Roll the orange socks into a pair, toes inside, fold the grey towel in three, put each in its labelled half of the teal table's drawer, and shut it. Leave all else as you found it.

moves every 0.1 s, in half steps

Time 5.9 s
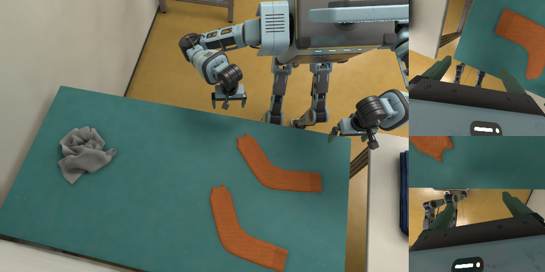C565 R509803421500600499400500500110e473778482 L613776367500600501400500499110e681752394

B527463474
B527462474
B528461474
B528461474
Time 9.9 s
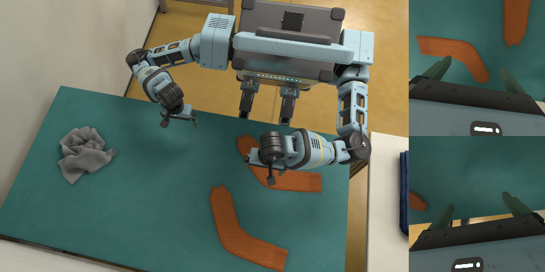C565 R463798398509600495403510523110e419773460 L538776341500600500402500520110e608752351

R513488483502506500500e494476471
R511488483502506502500e492474473
R509488486500506502500e495472477
R507488486500508502500e494474483
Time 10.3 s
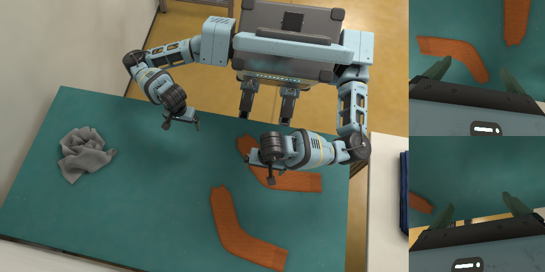C565 R466795395507600496404508528110e418768454 L538776341500600500402500520110e608752351

R504488489502510502500e495472485
R502488491503510503500e495470485
R500488492501510504500e496470489
R500488492500510502500e496472491
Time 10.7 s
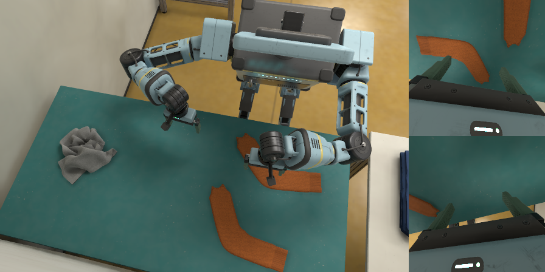C565 R466793392505600497406505535110e417762451 L538776341500600500402500520110e608752351

R499490494502510502500e496474493
R497490495503510503500e496476493
R495490495501510504500e497476497
R495492497500510502500e498478500
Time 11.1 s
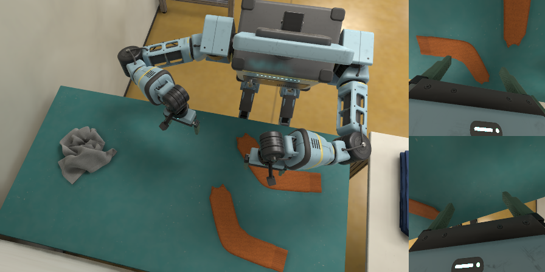C565 R465791391502600498409503542110e416757449 L538776341500600500402500520110e608752351

R496492499500510502500e498482500
R496492499500510502500e498482500
R495494497500510502500e500486498
R495494497500508502500e500482500
